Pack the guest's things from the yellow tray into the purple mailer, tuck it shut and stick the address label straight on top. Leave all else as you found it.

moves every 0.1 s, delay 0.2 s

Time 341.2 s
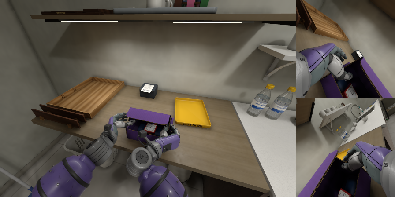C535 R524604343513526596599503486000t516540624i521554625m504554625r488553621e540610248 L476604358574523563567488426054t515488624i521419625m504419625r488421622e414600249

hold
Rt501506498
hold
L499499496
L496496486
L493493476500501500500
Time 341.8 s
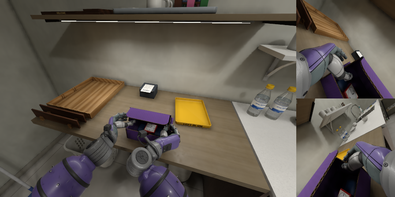C535 R524604343513526596599503486000t516540624i521554625m504554625r488553621e540610248 L476604358574523563567488426056t515489624i521418625m504418625r488417622e414600249

L491490470500502501500e478491480
L490486472500504505500e471483487
L492480483500508514500e465472503
L493475493501511522500e463461518
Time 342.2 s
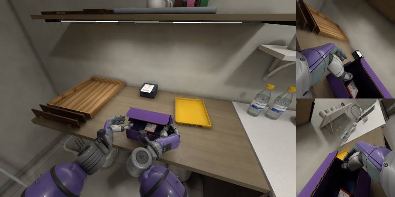C535 R524605343513526596599503486000t516540624i521554625m504554625r488553621e540610248 L474602350575523563566488426056t515489625i521418625m504418625r488417622e408598242

L494473499501513524500e467456524
Rt500506498 L494474501500514525500
L495473502500514525500
L497474502501513524500
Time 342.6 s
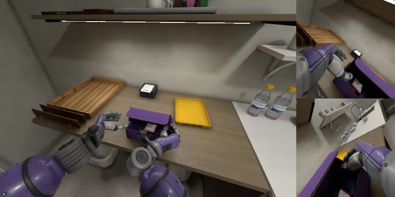C535 R524605343513525596599503486000t516540624i521554625m504554625r488553621e540610248 L470592343574544552555507417056t515489625i521418625m504418625r488417622e393583248

L500475502501513525500
L508478502501513525500
L523482504501514525500
L536488505500514524500
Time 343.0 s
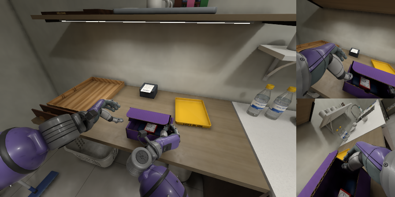C535 R524605343513526596599502486000t516540624i521554625m504554625r488553621e540610248 L468582343561569539531524408056t515489625i521418625m504418625r488417622e387567257

L544491506500513525500e534489550
L548493506501513525500e541486551
L550494506501513525500e547484548
L544495505501512522500e545483539
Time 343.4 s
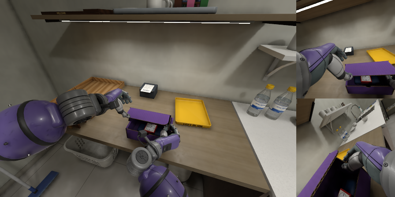C535 R524605343513526596599502486000t516540624i521554625m504554625r488553621e540610248 L481577345538588529501531405056t515489625i521418625m504418625r488417622e397561275

L535495504501509517500e537484527
L522498503501506511500
L510498501
L502500500
